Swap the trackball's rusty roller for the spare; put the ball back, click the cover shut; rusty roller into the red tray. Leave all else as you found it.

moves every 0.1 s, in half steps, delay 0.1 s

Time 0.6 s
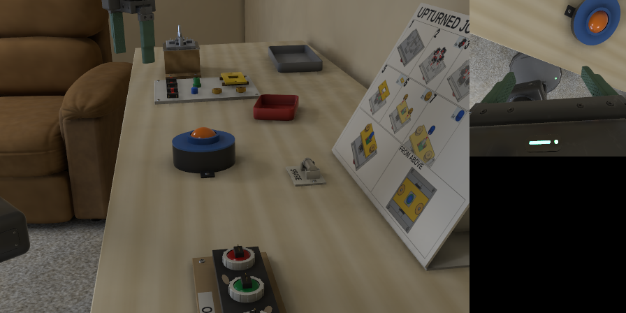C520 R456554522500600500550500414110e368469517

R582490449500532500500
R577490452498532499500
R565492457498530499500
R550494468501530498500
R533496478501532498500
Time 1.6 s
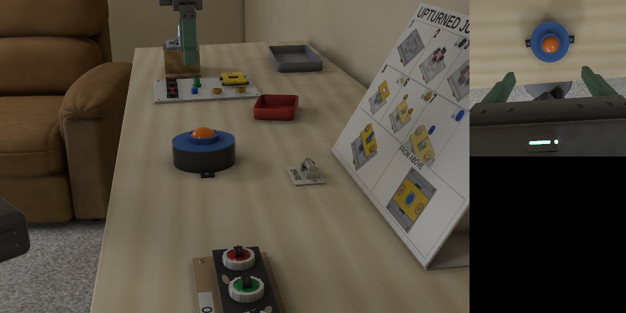C520 R478551508500600500512500401110e389473517

R498498501
hold
R495496503
hold
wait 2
R502516499500500500462
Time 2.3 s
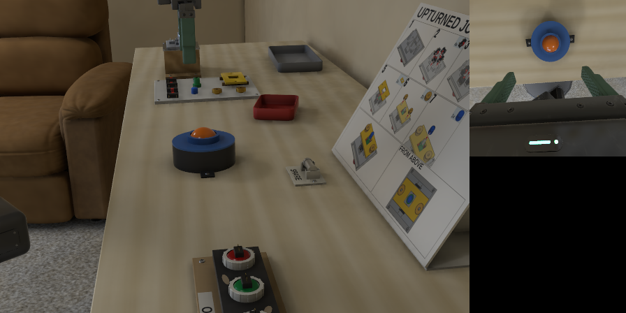C520 R478551509500600500512500401110e388473517

R505536497
R509556496
R513570497
R516584496
R516590494501500498500
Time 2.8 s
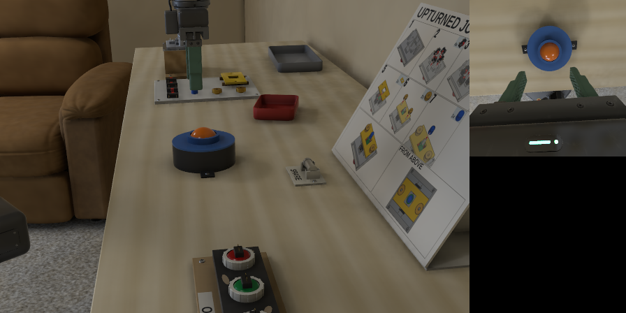C520 R482568508499600500512500401072e396475517

R509582496
R504570499
R500552500
R498536499
R498522499
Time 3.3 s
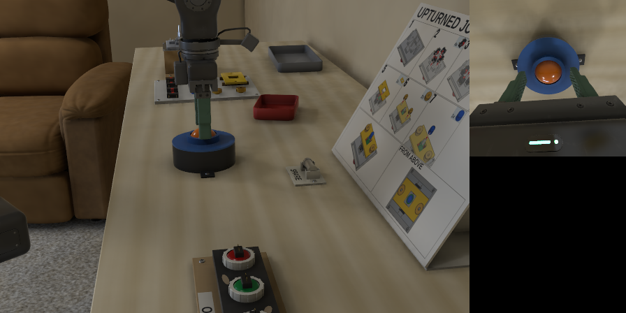C520 R484586507500600500512500401072e405479518

R498514499
hold
hold
R498498501500500500472
hold
hold
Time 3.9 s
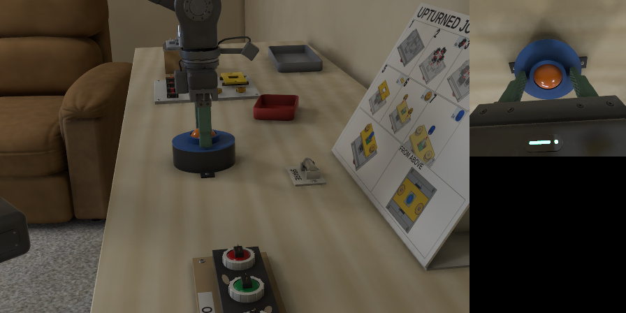C520 R484588507500600500512500401072e406480518

hold
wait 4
R498494501
R498488501
R498476501
R498462501
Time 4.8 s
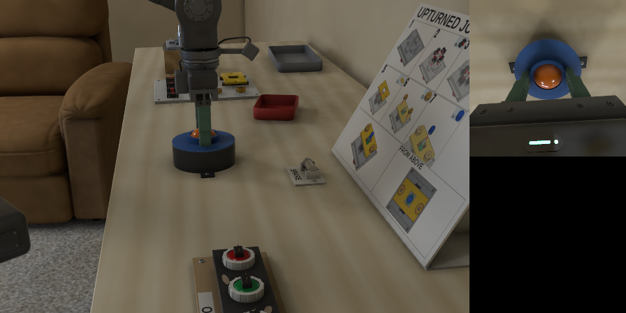C520 R484586507500600500512500401058e405479518

R496456501
R498458493
R496468468
R492480438
R490492414
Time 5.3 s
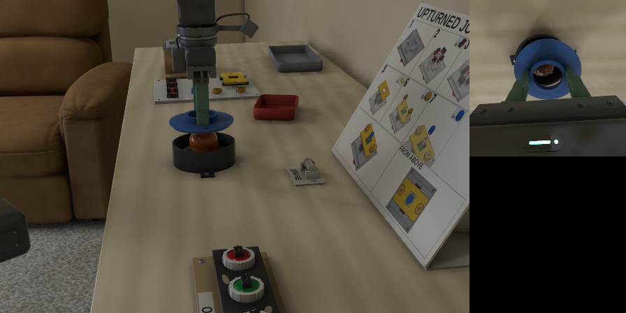C520 R483577500500600500512500401058e401477515

R489502402
R487514399
R488524406
R491538425
R492548450
